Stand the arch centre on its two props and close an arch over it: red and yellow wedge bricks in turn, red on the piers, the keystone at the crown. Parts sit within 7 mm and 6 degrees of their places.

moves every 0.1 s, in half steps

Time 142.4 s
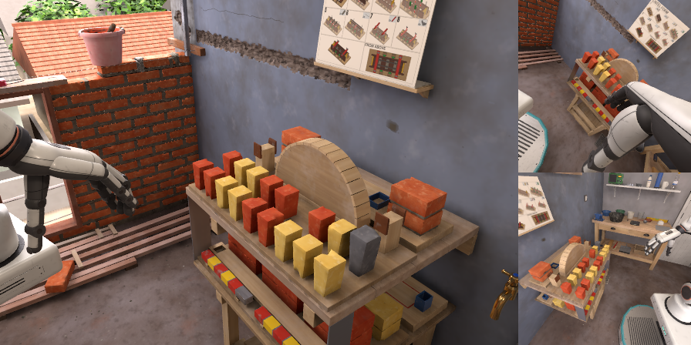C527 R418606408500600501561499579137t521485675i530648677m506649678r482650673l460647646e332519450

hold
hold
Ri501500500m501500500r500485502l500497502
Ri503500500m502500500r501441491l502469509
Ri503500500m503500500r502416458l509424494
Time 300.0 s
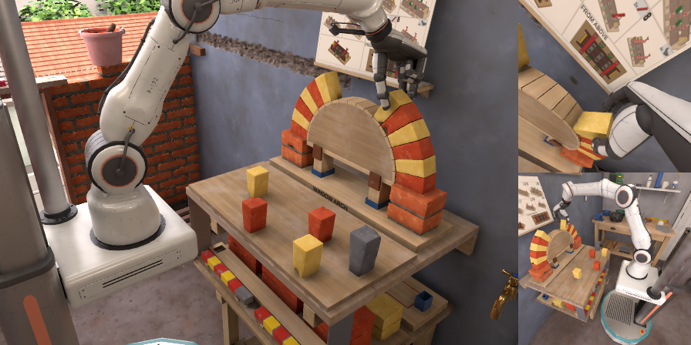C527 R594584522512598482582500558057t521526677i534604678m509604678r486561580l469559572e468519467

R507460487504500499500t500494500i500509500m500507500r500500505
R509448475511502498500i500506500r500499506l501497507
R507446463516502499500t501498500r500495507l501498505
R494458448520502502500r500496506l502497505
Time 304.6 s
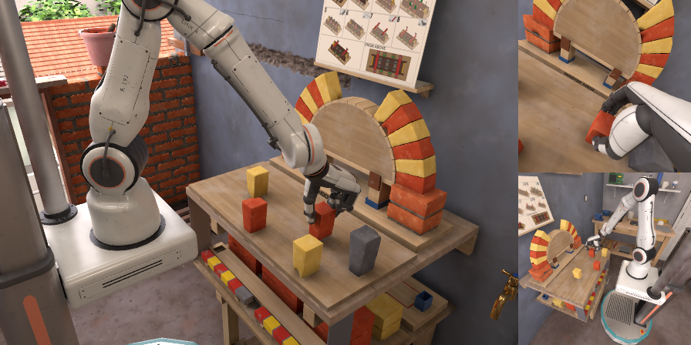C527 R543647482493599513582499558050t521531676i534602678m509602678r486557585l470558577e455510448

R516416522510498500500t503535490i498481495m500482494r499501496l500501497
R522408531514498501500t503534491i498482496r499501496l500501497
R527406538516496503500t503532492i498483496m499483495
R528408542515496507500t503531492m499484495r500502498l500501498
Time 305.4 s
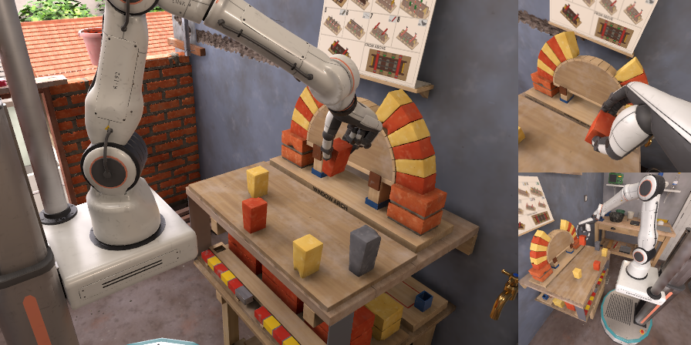C527 R553608500484595528579495561050t522530676i533602678m509601678r486561580l469559572e447508449

R530408545508496510500t503533491m500483495
R532406545509498508500
R534408546507500507500
R537414548507500507500
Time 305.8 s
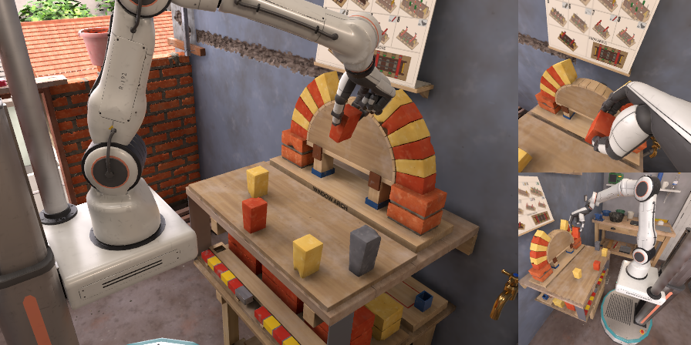C527 R560588511478592532578498562050t522530676i534601678m509602678r485561579l469560572e451509451

R545420550507502505500
R557434552507504505500
R567444554507504505500
R573464551507504505500
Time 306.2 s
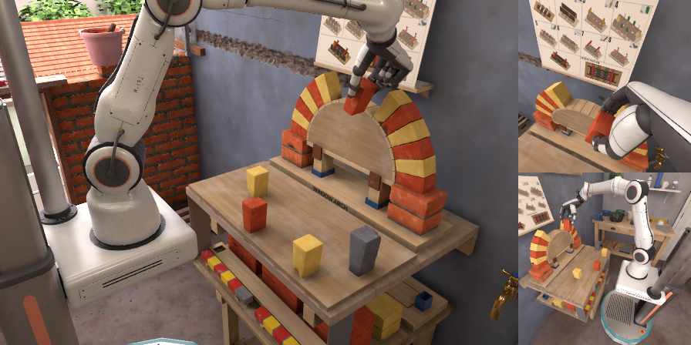C527 R572575523473590536580500561050t522531676i534601678m509602678r485561579l469560572e463514455

R576478548507504504500t503532492m499484495
R570494538505506503500
R562502529506506501500
R542508516
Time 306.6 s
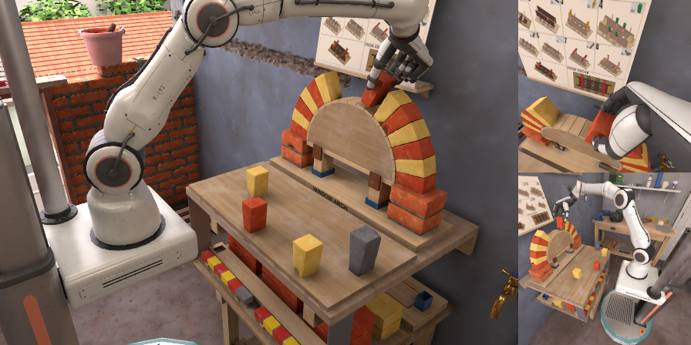C527 R586574531472588539581501558050t522530677i534601678m509602678r485561579l469560572e478524460

R524510505504502499500
R511506498
hold
hold
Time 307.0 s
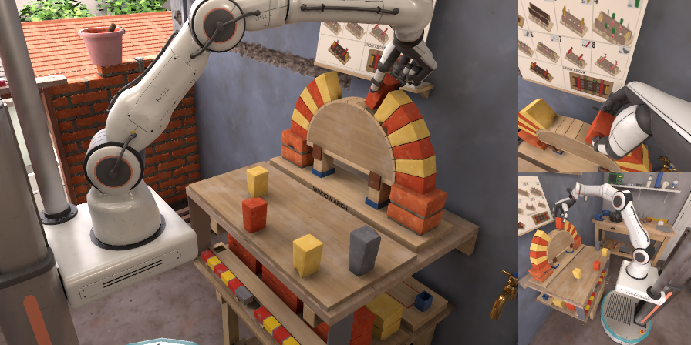C527 R588576532472587540582500558050t522530677i534601678m509601678r485561579l469560572e481526460

hold
R501498496
R501500496
R503508495
R504514491498500500500
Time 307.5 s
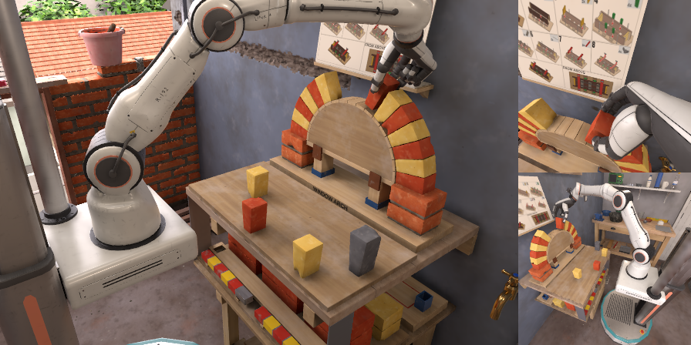C527 R588577531472587540582499558050t522530677i534601678m509601678r485561579l469560572e481526460

R506516489
R504510491
R503506495
R501502496
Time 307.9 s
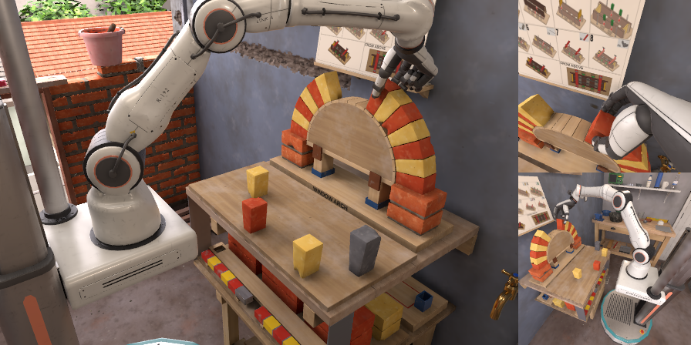C527 R589580530473588539582500558050t522530677i534601678m509601678r485561579l469560572e481526460

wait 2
R501504496t502516497i499492499m500492498
Rt499500500i500499500m500499500
Rt500499500i500501500m500501500
Rt500499500i500502500m500502500
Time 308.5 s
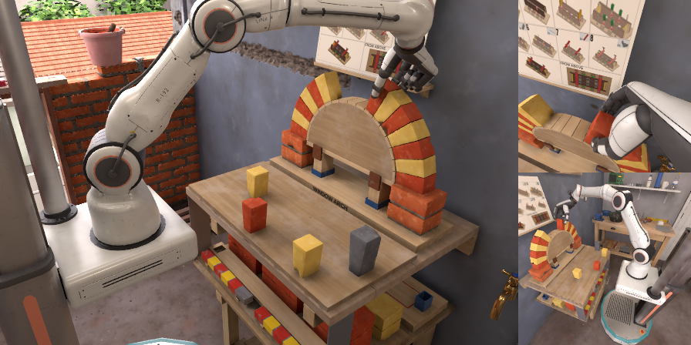C527 R589580530473588539582500558054t522528677i534603678m509603678r485561579l469560572e481526460

Rt500499500i500502500m500502500
R501498496t500498500i500503500m500503500
R504480491t499492500i500508500m500508500r500498505l501498504
R508462481502502498500t499494500i500507500l500498504
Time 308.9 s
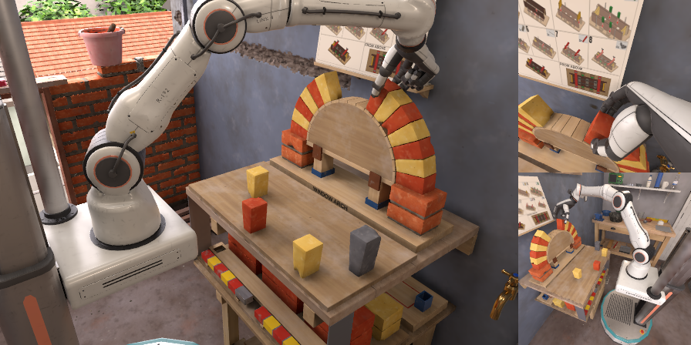C527 R589577529473588539582500558065t522523677i534609678m510609678r486559582l469558574e482527460

R503448466507504495500r500498510l501497508
R495446454511506496500m499501500r500499507l500499505
R476458444515504499500t500501500r500500505l500500504
R461480439516502501500r500500503l501500502
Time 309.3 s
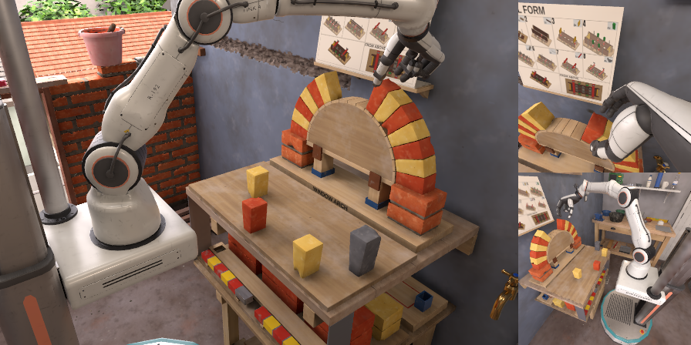C527 R586567520476585548584493554069t521522677i534611678m509612678r486558590l469557581e476522455

R442500433513502505500r500500503l501500502
R426518430510498510500l501500502
R418534433508496512500r500499502l500500502
R416546438505494513500
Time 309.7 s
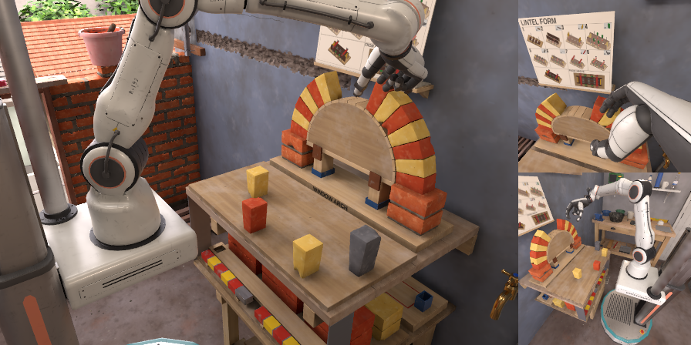C527 R570572506472579554584492554068t521522677i534611678m509612678r486558593l469556583e463513449

R419552447505494513500l501499501
R420560453504494513500l501499501
R420568462502494513500
R419574467502494511500
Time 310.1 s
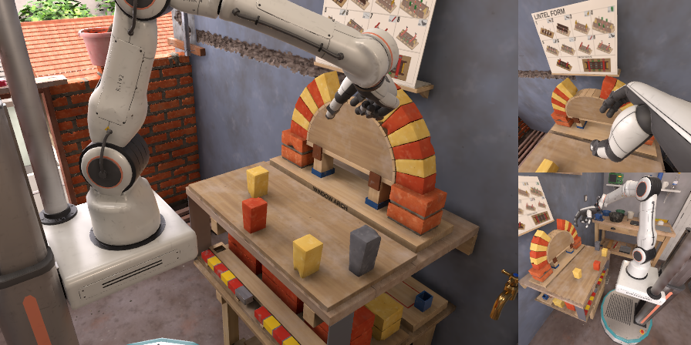C527 R553584497465575557583497555068t521522677i534611678m509612678r486557594l470555584e453510446

R422578472502496509500
R423580478503496507500
R424582483503496507500
R426582483
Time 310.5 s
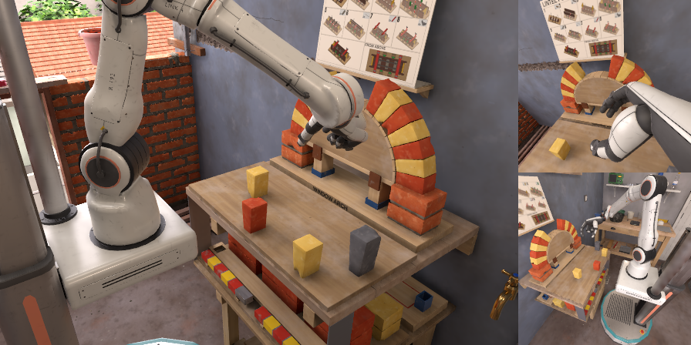C527 R536601493462572558583498556068t521522677i534611678m509612678r486557594l470555584e447508445

R426584483501498504500
R425584485501498504500
R427584485
R427582487
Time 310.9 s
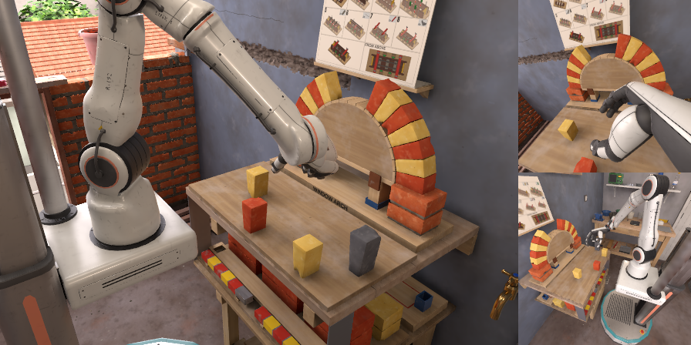C527 R520619491461571559583498556068t521522677i534611678m509612678r486557594l470555584e446508444

R427582487500498502500
R429580488
R439574490
R453560493
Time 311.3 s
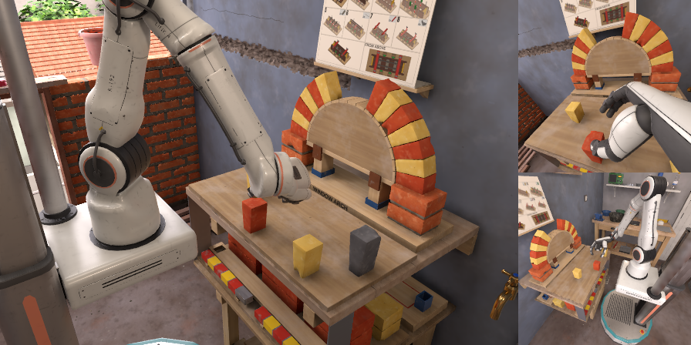C527 R505635489461570559582498557068t521522677i534611678m509612678r486557594l470555584e449509442

R470544496498498502500
R482528498
R494514501
R500506500
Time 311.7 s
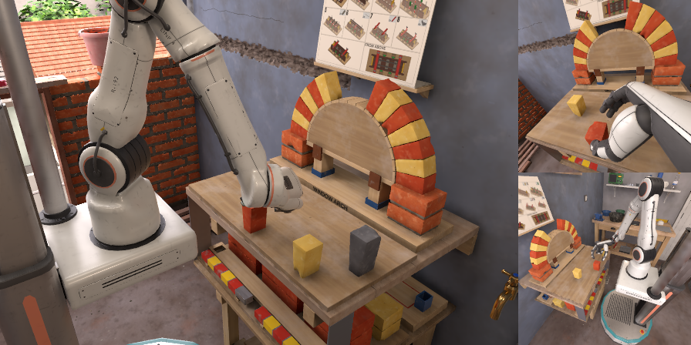C527 R502640489460570558582499557068t521522677i534611678m509612678r486557594l470555584e453510441

hold
hold
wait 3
R502502500
hold
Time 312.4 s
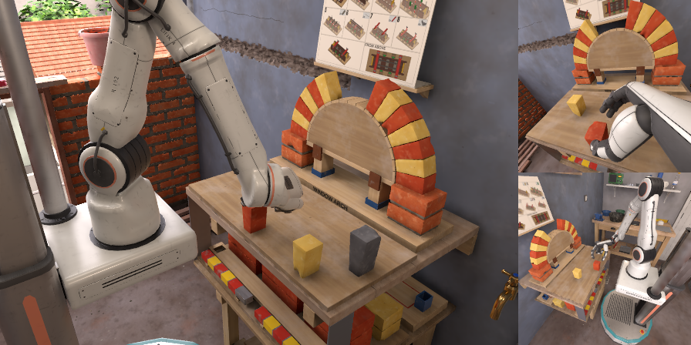C527 R502640489460571558582500557068t521522677i534611678m509612678r486557594l470555584e453510441

hold
hold
R497516504
R494534511502500500500
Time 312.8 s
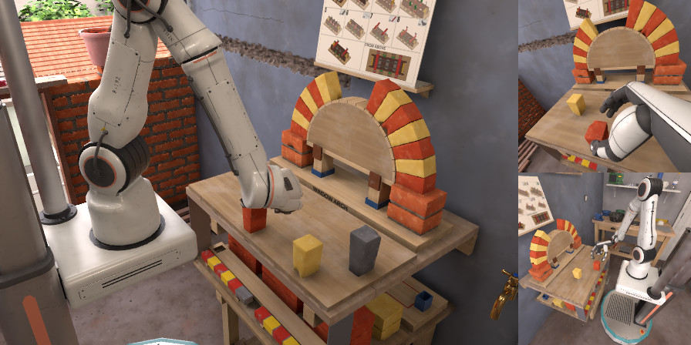C527 R501643490460571558582500557068t521522677i534611678m509612678r486557594l470555584e454510441

R491548516
R488550518t500503500i499497500m500497500
R489544514500500498500t500509500i499491500m500491500
R492534511t500512500i500488500m500487500
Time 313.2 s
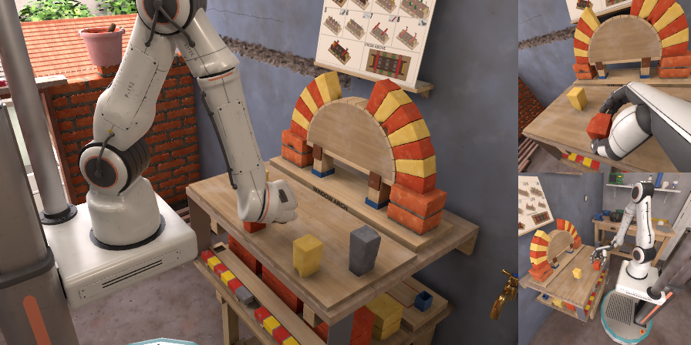C527 R499652493459570559582499558057t521527677i533605678m509606678r486557594l470555584e465515440

R497518504t500501500i500498500m500498500
R500506500t500508498i500498499m500498498r500500498l500500499
Rt501523494i499491497m500492496r500500496l501501497
Rt503536490i498483496m500484494r500500496l501501496
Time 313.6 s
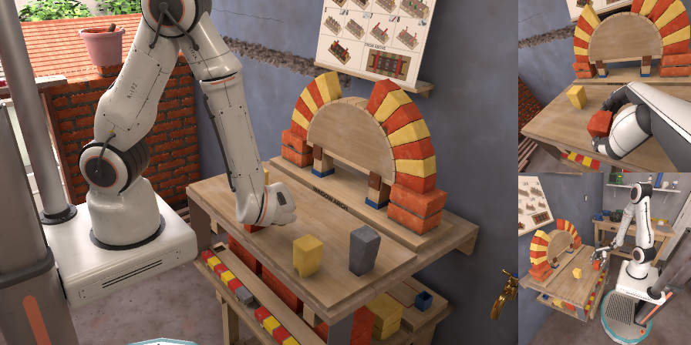C527 R498654494460570559582499558051t521531676i534603677m509603677r486557591l470556582e467516440

Rt503536490i498482496m500483495r500500496l501501496
Rt503537490i498480496m499481495r500500496l501501496
R502496498r500501496
R504480503t503537489m499481494r500501496l500501497
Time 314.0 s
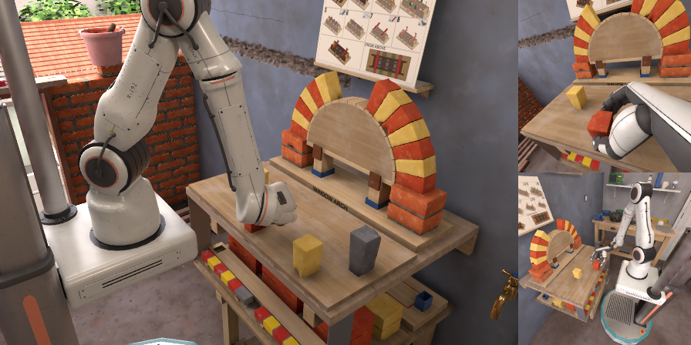C527 R499653494460570559582499558050t521531676i533602678m508602678r486558586l470557578e467516440

R509458508r500501496l500501497
R523436519
R535420527500498500500r500501496l500501497
R545414540
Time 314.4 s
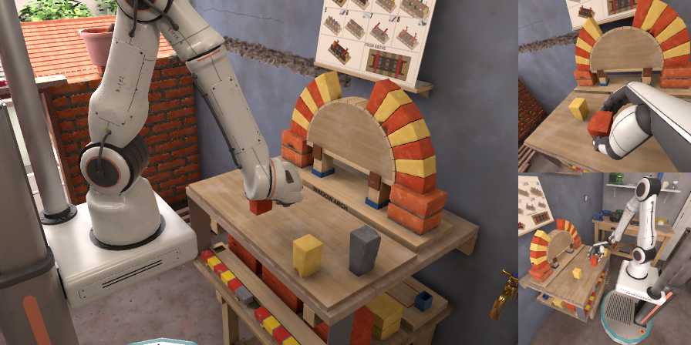C527 R504639499459571558581499558050t521531676i533602678m509602678r486558582l469559574e455510444

R552414547498498498500
R555418550t505536490i498482496m500482494r499502498l500501499
R557416552498500498500
R556418554498500498500
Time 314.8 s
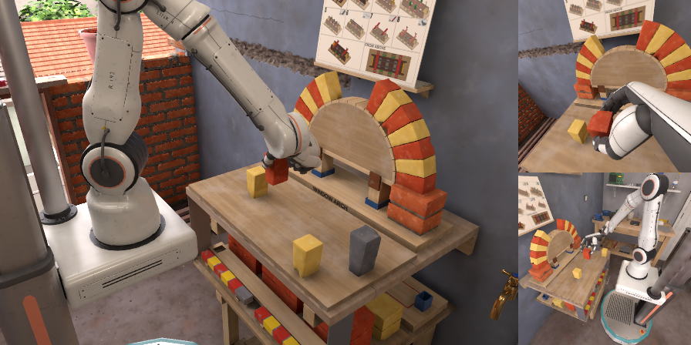C527 R515621511459573556580499559050t521531676i533602678m509602678r486560580l469560573e444507448

R555420554496498497500
R556420554497498495500
R556418556495500495500t504535490m499483494r500501499
R554420556495500495500
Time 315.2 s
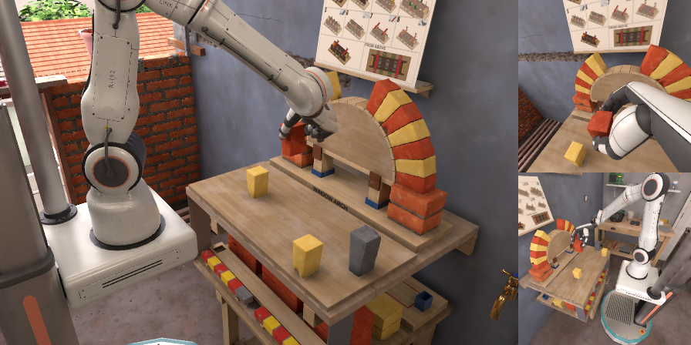C527 R527604523460576551579501561050t521531676i533602678m509602678r486561580l469560573e442507450

R554420558495500493500
R554422556495500493500
R554418558494500491500
R554422558494500491500
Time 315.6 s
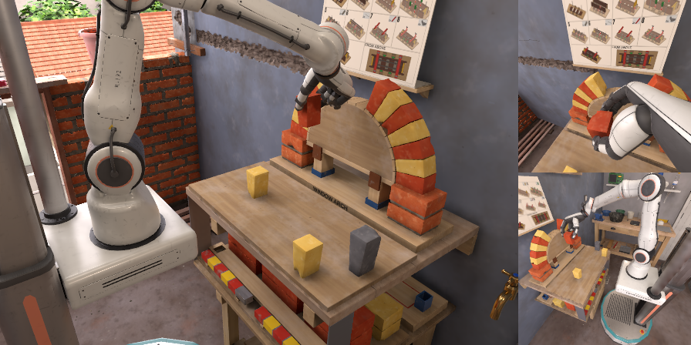C527 R538588536463581546578500562050t521531676i533602678m509602677r486561579l469560573e444507453

R555426562494502491500
R558436565492502490500
R561442571490504488500
R565460574490504488500
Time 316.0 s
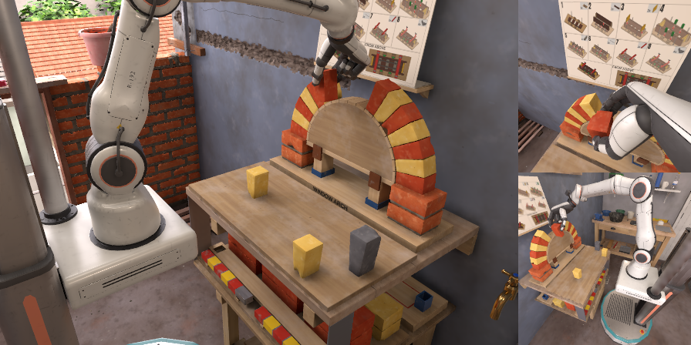C527 R551575550469587540579500561050t521531676i533602678m509602677r486561579l469560573e452510459

R564474576490506490500
R558494567492506490500
R544504554494504491500
R528510534495504493500
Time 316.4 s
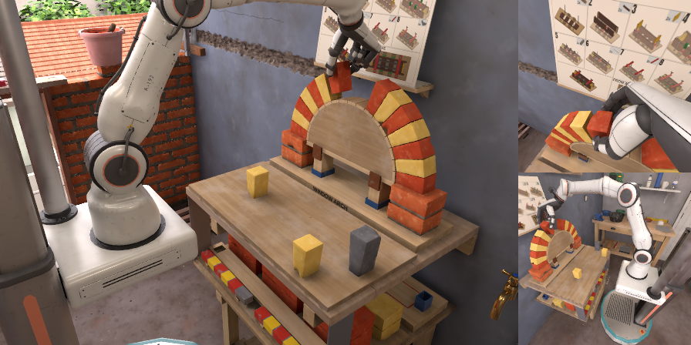C527 R562574564475591534581500559050t521531676i533602678m509602677r486561579l469560573e463516468

R513512517
R505510505
R502506498
hold
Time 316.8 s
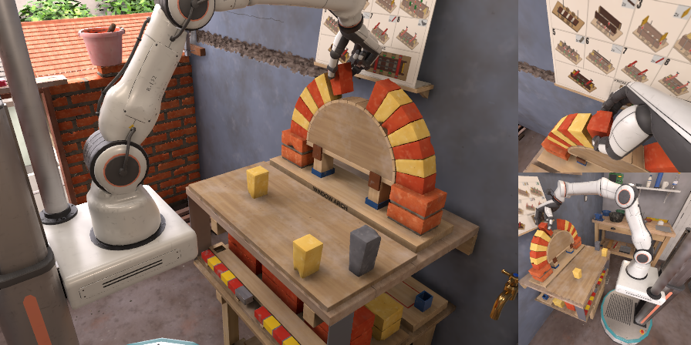C527 R563576566476591534581500558050t521531676i533602678m509602677r486561579l469560573e465518470

hold
hold
hold
R499498496
hold
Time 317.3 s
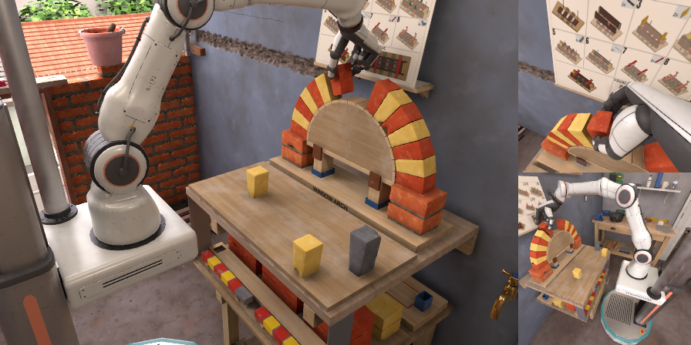C527 R563576566477591534581499558050t521531676i533602678m509602677r486561579l469560573e464517470

R499498496
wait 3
R498506500
R493514503498500500500
R493518503
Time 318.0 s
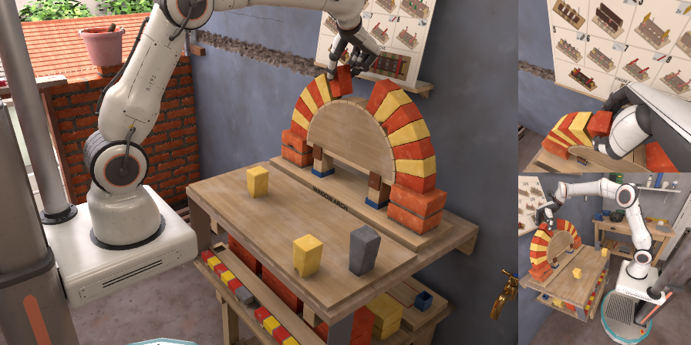C527 R562578566476591533581500558050t521531676i533602678m509602677r486561579l469560573e464517470

R496512501
R498508500
hold
hold
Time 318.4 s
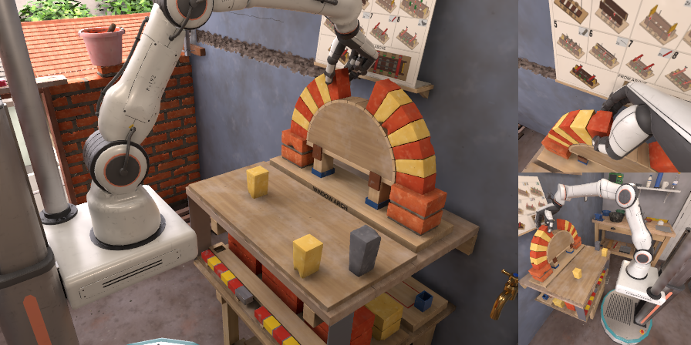C527 R562580567477591533581500558050t521531676i533602678m509602677r486561579l469560573e464517470

hold
R501500496t502518496i499491498m500491497
R501502496t501500500i500499500m500499500
Rt500499500i500501500m500501500
Rt500499500i500502500m500502500
Rt500499500i500503500m500503500
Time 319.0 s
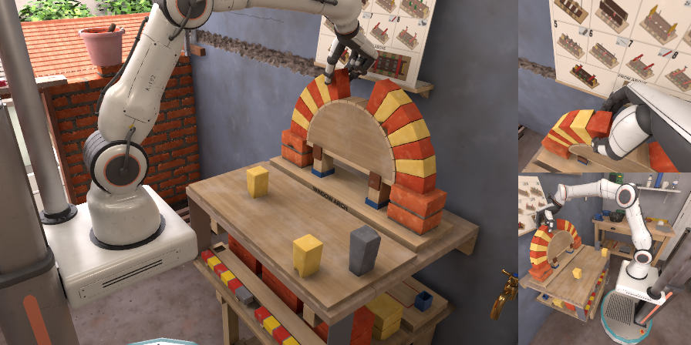C527 R562580567477591533581500558055t522528677i533604678m509604678r486561579l469560573e464517470

R500496498t500498500i500503500m500503500
R500480498500500498500t499492500i500507500m500507500r500498505l501497503
R498460500505500497500t500493500i500505500m500505500l500498504
R489446502511498496500t500496500m500504500r500496506l501497508
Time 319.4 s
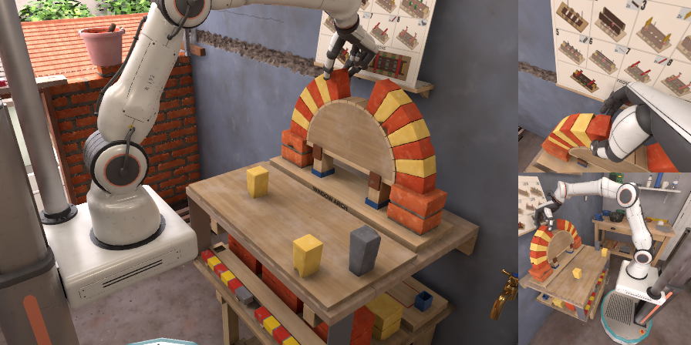C527 R561575568478591535581497558068t521521677i533610678m509610678r486559584l469557576e463517470

R481446502517498495500r500499507l501499505
R464456497517496495500
R445470491517496497500r500500506l501500502
R424488481514496501500r500500503l500500502
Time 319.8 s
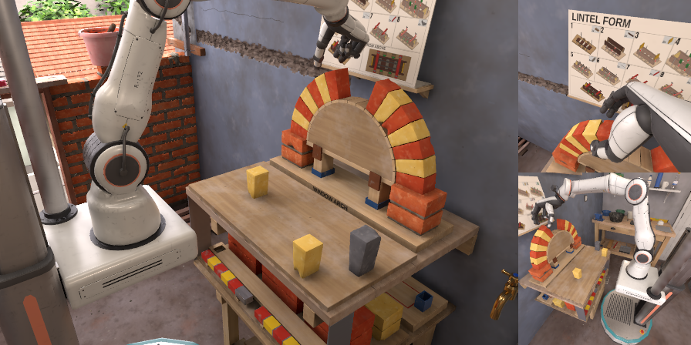C527 R552566568480587546580487559068t521522677i533611678m509611678r486557591l470556581e454512465

R412506472509496504500r500500503l500500502
R409526465505496503500r500500502l500500502
R414544462503496505500
R424562462501496504500l501499502
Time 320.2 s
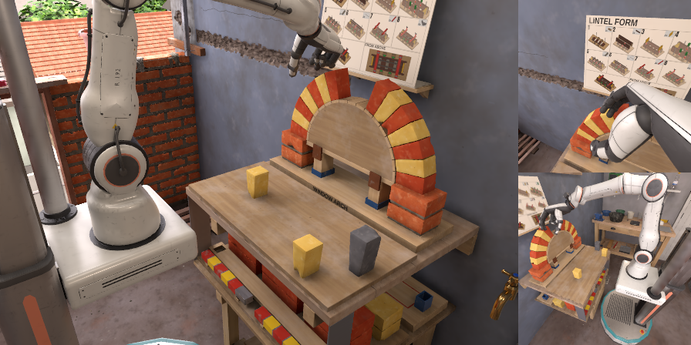C527 R533573561478584549579485560068t521521677i533611678m509611678r486557594l469556583e439506456

R434576464
R444586466
R451588468
R454592466
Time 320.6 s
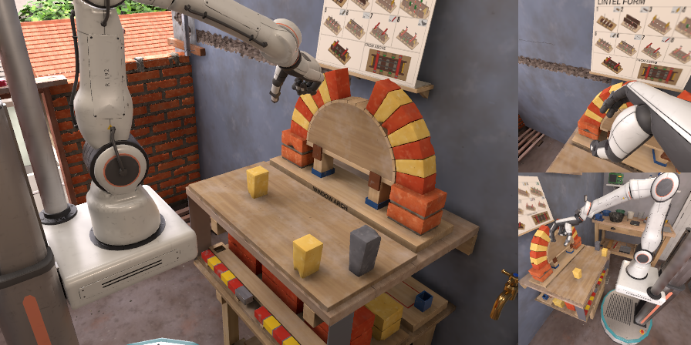C527 R521591554477584549578486561068t521521677i533611678m509611678r486557594l470555585e431505451

R458592467497500504500
R459594469495500505500
R461596470495502505500
R461592470493502505500
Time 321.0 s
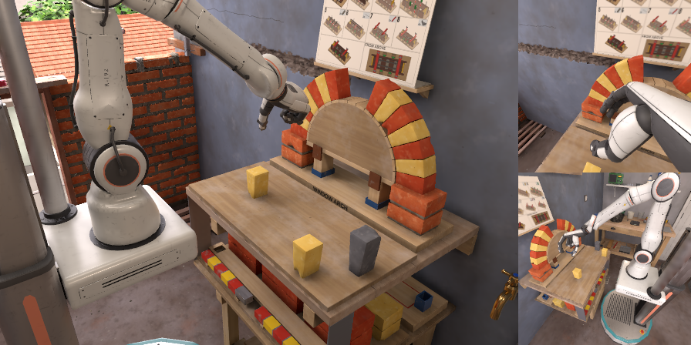C527 R511611548476585547579489560068t521522677i533611678m509611678r486557594l470555585e430505451

R459592469493502505500
R461590472493502505500
R462588474493502507500
R468580477491502506500
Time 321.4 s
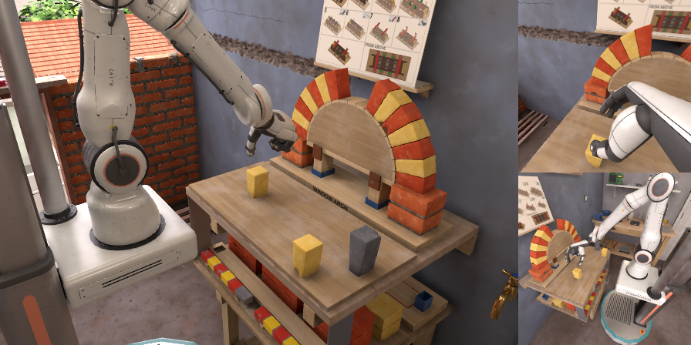C527 R503630542473586544581495559068t521522677i533611678m509611678r486557594l470555585e434506453

R477566483493502505500
R486546489495502503500
R495528495
R498512498
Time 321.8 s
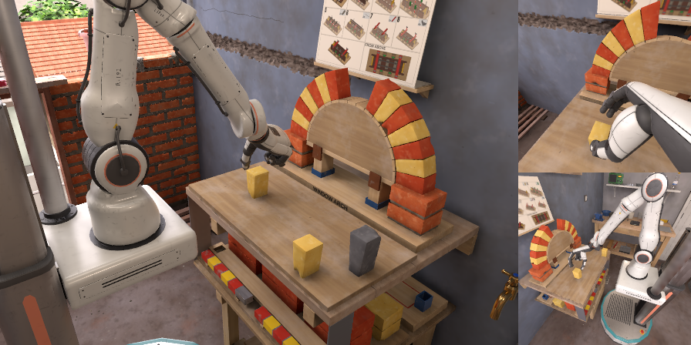C527 R500639540472587541581499558068t521522677i533611678m509611678r486557594l470555585e439506456

R500506498
hold
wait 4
R502500500
hold
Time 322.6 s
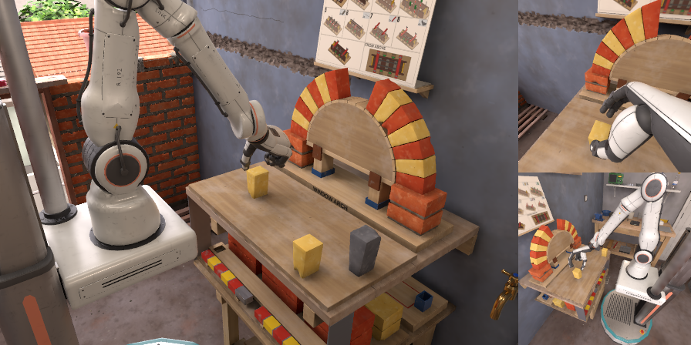C527 R500640541472587541581499558068t521522677i533611678m509611678r486557594l470555585e439507457

hold
hold
R500516498
R500532498502502502500
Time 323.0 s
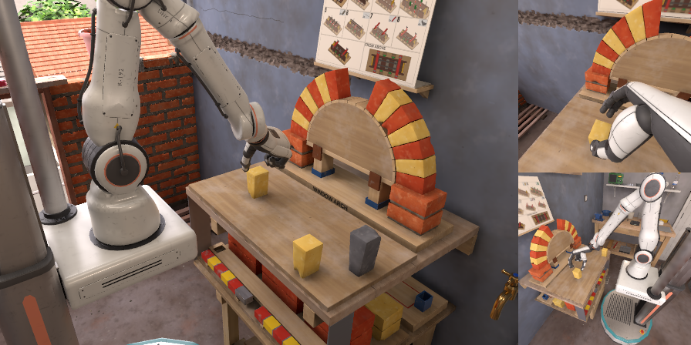C527 R500642541472587541581499558068t521522677i533611678m509611678r486557594l470555585e441507458

R500546500
R500552500t500503500i500498500m500497500
R500546502t500509500i500492500m500492500
R500532500t500512500i500488500m500488500
